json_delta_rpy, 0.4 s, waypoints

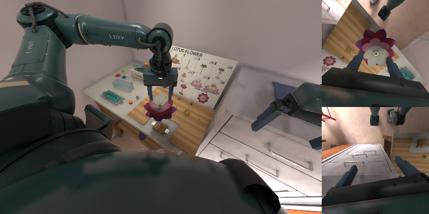R 356 -138 302, 0 0 -100, -20 98 0, 110. L 356 219 232, -1 0 -100, -53 85 1, 66. Base. Head 34 49. Camera 94 43 536, 55 36 -76, 55 -83 0

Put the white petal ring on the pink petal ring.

{"right": {"position": {"x": 0.3, "y": 0.1, "z": -0.1}}, "left": {"position": {"x": -0.2, "y": 0.0, "z": -5.8}, "grip": 0.51}, "base": {"forward": -0.1, "left": 0.2, "turn_left": 0.0}}
